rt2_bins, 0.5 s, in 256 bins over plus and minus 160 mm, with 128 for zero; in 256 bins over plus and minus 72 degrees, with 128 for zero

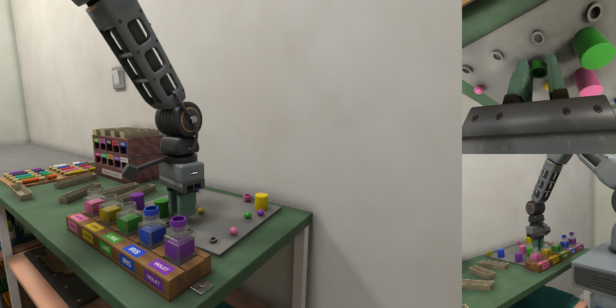R 492 -7 39, 0 0 -100, 18 98 0, 22. Base. Camera 143 -418 250, 77 61 -18, 62 -78 -1

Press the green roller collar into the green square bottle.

0 76 132 178 128 127 135 254 128 128 128
